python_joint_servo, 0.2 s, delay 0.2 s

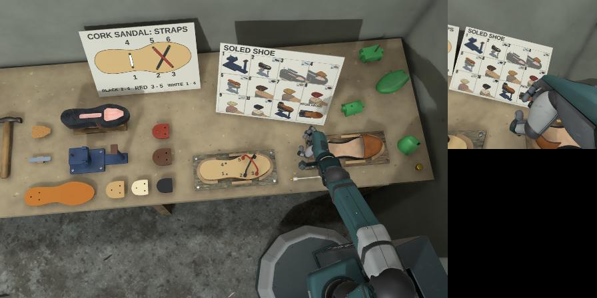R joints 101 2 126 2 39, -3 -520 152, 31 -39 -87, -65 -75 10, 13, tips 18 28 106, 18 67 108, 6 44 75. Torso joints 481. Base. Camera 394 -233 1482, -10 -26 -96, -93 36 0
arm.servo_j([1.755, 0.037, 2.193, 0.027, 0.682])
arm.gripper.move(0.013)
arm.move_thumb(0.018, 0.028, 0.106)
arm.move_index(0.018, 0.067, 0.108)
arm.move_middle(0.006, 0.044, 0.075)
torso.move(0.481)
base.move(0.000, 0.000, 0.000)

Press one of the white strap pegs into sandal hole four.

arm.servo_j([1.765, 0.060, 2.337, -0.038, 0.573])
arm.move_index(0.018, 0.067, 0.107)
